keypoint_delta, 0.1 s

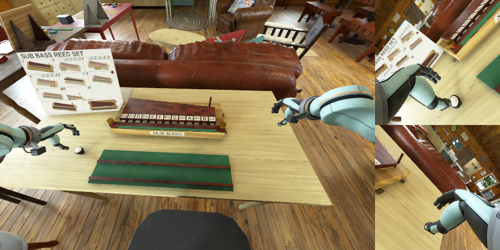R 333 370 319, 1 100 10, 5 -10 99, 44, tips 12 11 104, 20 67 105, 6 68 105. L -457 435 262, 0 100 4, -6 4 -100, 50, tips 13 -8 104, 20 -71 106, 5 -71 105. Base. Camera 1331, -1 79 61, 100 1 0

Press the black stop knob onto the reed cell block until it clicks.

R499500500501500495502499504t500500500i500500500m500500500 L491521491504500498493499507t500500500i500500500m500500500 B500500500
